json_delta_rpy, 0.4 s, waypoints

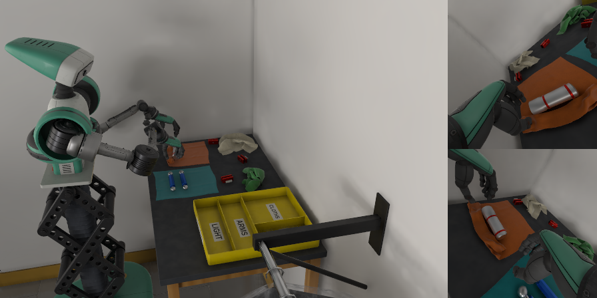R 404 206 79, -6 14 -99, 91 42 0, 33, tips 15 23 125, 21 71 125, 4 71 126, -13 72 122, -28 74 109. L 417 417 85, 13 0 -99, -99 -1 -13, 34, tips 15 -22 124, 21 -71 125, 4 -71 125, -12 -72 121, -28 -73 110. Base. Camera 329 -1633 1069, 16 87 -47, 98 -19 -3

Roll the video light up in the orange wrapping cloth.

{"right": {"position": {"x": -1.6, "y": 57.7, "z": -43.6}, "rotation": {"roll": 3.4, "pitch": 1.5, "yaw": -9.6}, "thumb": {"thumb_x": -0.1, "thumb_y": 0.2, "thumb_z": -0.8}, "index": {"index_x": 0.0, "index_y": 0.3, "index_z": -0.2}, "middle": {"middle_x": 0.0, "middle_y": -0.1, "middle_z": 0.0}, "ring": {"ring_x": 0.0, "ring_y": 0.6, "ring_z": 0.0}, "little": {"little_x": 0.1, "little_y": -0.3, "little_z": 0.0}}, "left": {"position": {"x": 4.6, "y": 32.2, "z": -48.3}, "rotation": {"roll": 0.2, "pitch": 7.7, "yaw": 0.2}, "thumb": {"thumb_x": 0.1, "thumb_y": 0.2, "thumb_z": 0.0}, "index": {"index_x": 0.0, "index_y": -0.5, "index_z": 0.0}, "middle": {"middle_x": 0.0, "middle_y": -0.1, "middle_z": 0.0}, "ring": {"ring_x": 0.0, "ring_y": -0.1, "ring_z": 0.0}, "little": {"little_x": 0.1, "little_y": -0.2, "little_z": 0.0}}, "base": {"forward": 0.1, "left": 0.0, "turn_left": 0.0}}
